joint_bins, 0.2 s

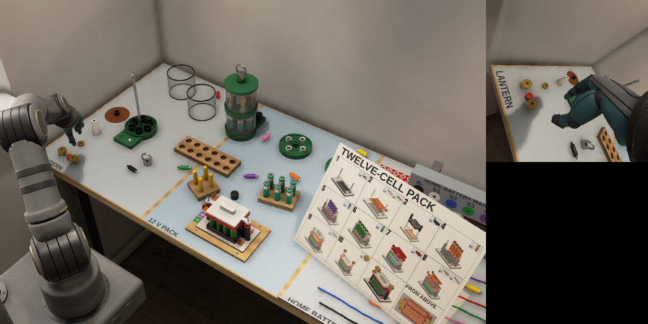R joints -63 34 -18 95 -10 18 31, 433 390 938, 0 0 -100, 88 48 0, 24, tips 13 14 104, 13 65 106, 5 37 63. Torso joints 566. Base. Camera -319 -709 2029, 60 40 -69, 56 -83 0

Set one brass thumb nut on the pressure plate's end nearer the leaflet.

123 148 125 120 129 117 136 75 128 128 128 128 128 128 128 128 128 128 128 128 128
